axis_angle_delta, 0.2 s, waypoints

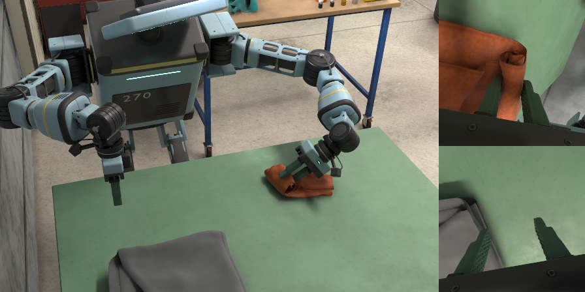R 598 -194 164, 9 -1 -100, -99 6 -9, 61. L 535 311 38, -8 -80 -60, -8 -60 80, 27. Base. Camera 1702 -267 1091, -77 24 -59, 30 95 0

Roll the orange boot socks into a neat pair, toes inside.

right position: 0.0 0.1 -0.1
left position: 0.0 -0.1 0.2; rotation: 0.80 -0.54 -0.25 0.3; gripper: 3.5
base: 0.0 0.0 0.0
